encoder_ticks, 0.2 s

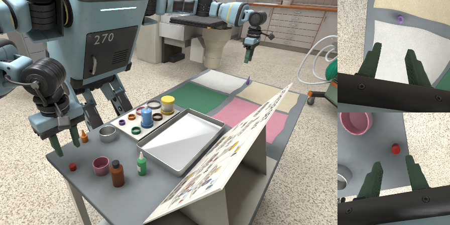R joints 92 82 -83 124 78 -78 43, 368 -396 86, -1 0 -100, -1 -100 0, 39. L joints 107 69 -86 70 89 -84 1, 514 576 135, 0 0 -100, -1 -100 0, 40. Torso joints 413. Base. Camera 837 -552 472, -51 67 -54, 78 62 3
3093,2982,1099,3455,2936,1161,2538,39,3266,2833,1064,2846,3057,1091,2056,40,413,0,0,2048

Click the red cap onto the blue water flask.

3051,2965,1079,3426,2893,1210,2538,39,3266,2834,1064,2847,3057,1091,2057,40,413,0,0,2048
